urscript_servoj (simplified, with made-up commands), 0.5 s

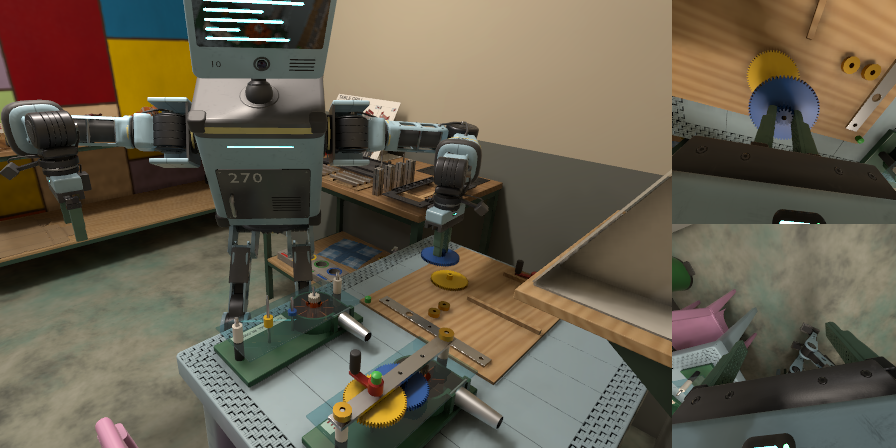R joints 143 81 -100 125 -81 97 -82, 393 -388 932, 1 0 -100, -81 -58 -1, 110. L joints 139 100 -113 128 84 -88 -110, 334 463 825, 0 1 -100, 66 -75 -1, 21. Torso joints 338. Base. Camera 1263 96 1308, -91 9 -40, 9 100 2
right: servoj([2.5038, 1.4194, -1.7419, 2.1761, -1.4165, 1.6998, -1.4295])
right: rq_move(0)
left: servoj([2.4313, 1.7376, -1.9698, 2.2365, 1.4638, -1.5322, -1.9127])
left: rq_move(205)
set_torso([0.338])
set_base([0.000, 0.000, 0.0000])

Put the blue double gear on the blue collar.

right: servoj([2.5118, 1.4201, -1.7502, 2.1758, -1.4154, 1.6983, -1.4308])
left: servoj([2.4429, 1.3450, -1.9748, 2.2495, 1.5647, -1.4554, -1.5509])
left: rq_move(228)
set_base([0.000, 0.000, 0.0002])
